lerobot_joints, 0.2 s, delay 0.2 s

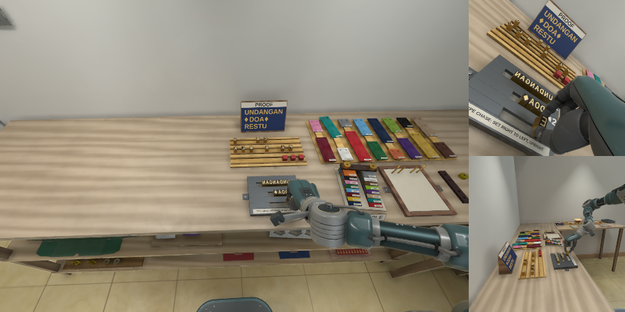R joints 41 72 -85 134 -3 -63 91, 412 -201 58, 20 0 -98, 98 -2 20, 6, tips 15 33 124, 15 61 125, 7 45 62, -10 43 56, -22 42 51. Torso joints 736. Base. Camera 128 -8 651, 62 -3 -78, -5 -100 0
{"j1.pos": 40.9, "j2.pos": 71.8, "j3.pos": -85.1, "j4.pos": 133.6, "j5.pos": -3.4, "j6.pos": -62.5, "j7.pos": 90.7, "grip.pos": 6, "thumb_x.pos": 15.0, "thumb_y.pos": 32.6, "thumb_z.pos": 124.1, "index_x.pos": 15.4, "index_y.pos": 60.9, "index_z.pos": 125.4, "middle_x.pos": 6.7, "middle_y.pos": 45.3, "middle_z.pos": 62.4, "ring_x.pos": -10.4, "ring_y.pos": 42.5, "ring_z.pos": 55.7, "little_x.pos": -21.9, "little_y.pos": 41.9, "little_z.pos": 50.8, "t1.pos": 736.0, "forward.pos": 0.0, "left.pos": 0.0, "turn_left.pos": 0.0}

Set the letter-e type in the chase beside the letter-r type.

{"j1.pos": 39.3, "j2.pos": 71.8, "j3.pos": -85.7, "j4.pos": 132.2, "j5.pos": -7.1, "j6.pos": -60.4, "j7.pos": 91.9, "grip.pos": 0, "thumb_x.pos": 15.9, "thumb_y.pos": 42.6, "thumb_z.pos": 120.7, "index_x.pos": 16.7, "index_y.pos": 50.2, "index_z.pos": 122.0, "middle_x.pos": 6.7, "middle_y.pos": 45.4, "middle_z.pos": 62.4, "ring_x.pos": -10.6, "ring_y.pos": 42.8, "ring_z.pos": 55.4, "little_x.pos": -21.4, "little_y.pos": 41.6, "little_z.pos": 51.3, "t1.pos": 736.0, "forward.pos": 0.0, "left.pos": 0.0, "turn_left.pos": 0.0}
